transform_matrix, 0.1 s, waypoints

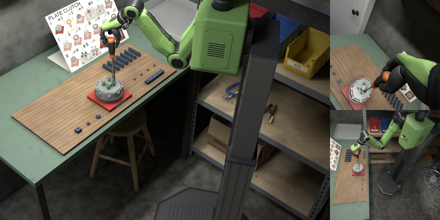R 502 -208 1176, -1 -4 -100, 99 -16 0, 23, tips 15 26 124, 24 64 125, 7 66 125, -10 44 55. Base. Camera -8 1325 2317, 12 -72 -69, -98 -20 4
matrix: 0.161 0.987 -0.006 0.502 0.986 -0.161 -0.042 -0.208 -0.042 0.000 -0.999 1.176; gripper: 0.023; thumb: 0.015 0.026 0.124; index: 0.024 0.064 0.125; middle: 0.007 0.066 0.125; ring: -0.010 0.044 0.055
base: 0.000 0.000 0.000

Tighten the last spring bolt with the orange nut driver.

matrix: 0.180 0.984 -0.008 0.499 0.983 -0.180 -0.042 -0.212 -0.043 -0.001 -0.999 1.177; gripper: 0.008; thumb: 0.016 0.041 0.121; index: 0.022 0.054 0.122; middle: 0.007 0.059 0.122; ring: -0.010 0.043 0.056
